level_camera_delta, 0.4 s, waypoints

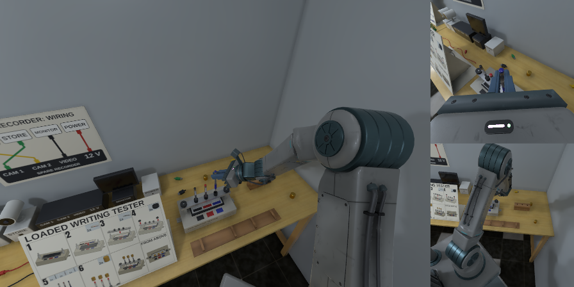R 0 575 494, -77 53 35, 42 0 91, 8. Base. Camera 1571, 0 63 78, 100 0 0

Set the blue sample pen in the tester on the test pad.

R500515501500500500492 B500500500
